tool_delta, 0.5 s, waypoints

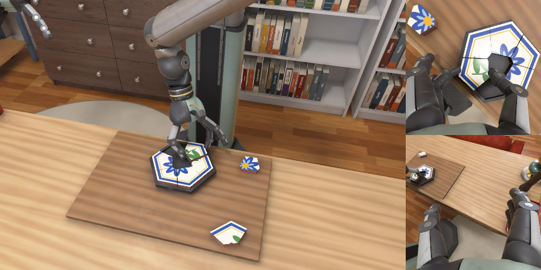R -487 423 797, 20 64 -74, -97 0 -26, 126, tips 0 -75 145, 23 74 147, 0 74 147, -23 74 147. L -21 644 605, 21 92 -33, -89 4 -46, 51, tips 0 37 145, 23 -78 145, 0 -31 147, -23 -79 145. Base. Camera 693, 0 70 71, 100 0 0

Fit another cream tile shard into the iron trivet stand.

R500500500i500500500m500500500r500500500 L498498504504501502485t500486498i500499500m500519495r500500500 B500500500
